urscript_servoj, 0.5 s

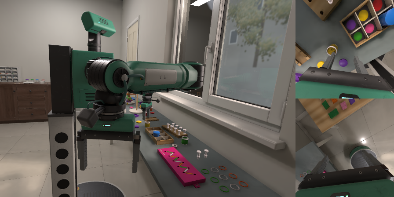R joints 93 34 87 118 88 90 137, 79 -683 263, 1 -1 -100, -95 32 -1, 110. L joints 72 44 -94 122 69 -83 35, 448 156 99, 1 -1 -100, -69 -72 0, 62. Torso joints 656. Base. Camera 42 -1041 494, 32 93 -19, 95 -31 6
servoj([1.6212, 0.5894, 1.5252, 2.0627, 1.5354, 1.5716, 2.3837]) # right
rq_move(0) # right
servoj([1.2519, 0.7715, -1.6359, 2.1245, 1.2112, -1.4419, 0.6183]) # left
rq_move(112) # left
set_torso([0.656])
set_base([0.000, 0.000, 0.0000])

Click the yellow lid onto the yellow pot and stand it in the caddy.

servoj([1.6214, 0.5879, 1.5226, 2.0619, 1.5340, 1.5729, 2.3857]) # right
servoj([1.2526, 1.1241, -1.6748, 2.1695, 1.2207, -1.3245, 0.3317]) # left
set_torso([0.654])
